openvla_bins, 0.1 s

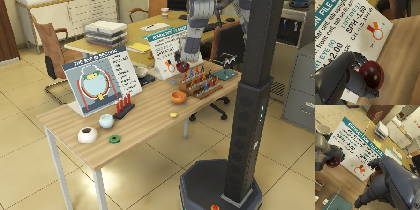R 345 -508 1848, 2 85 52, -76 -32 57, 96, tips 15 -12 123, 21 106 124, 4 106 125, -13 107 122, -28 104 102. L 172 -268 1954, 3 85 53, 12 52 -85, 84, tips 15 1 125, 21 -97 125, 4 -98 125, -12 -93 121, -28 -94 107. Base. Camera 891, -2 -85 -52

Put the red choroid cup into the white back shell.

128 128 128 128 128 128 255 128 128 128 128 128 128 128 128 128 128 128 128 128 128 128 113 128 118 128 122 124 184 128 128 128 128 128 128 128 128 128 128 128 128 128 128 128 128 128 128
